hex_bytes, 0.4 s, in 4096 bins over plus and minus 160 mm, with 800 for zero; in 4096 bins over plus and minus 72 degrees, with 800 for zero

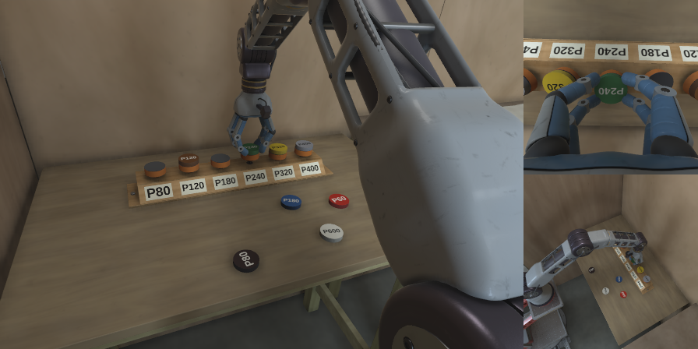R -6 376 792, 0 100 -1, -91 0 -42, 29, tips 19 -22 146, 18 23 146, -18 25 146, -18 -24 146. Camera 465, 3 50 86, 100 -6 0

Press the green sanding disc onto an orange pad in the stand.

7FF7FE88E800800800C3080C73E83F7E691A8667E693187A7E66CC873
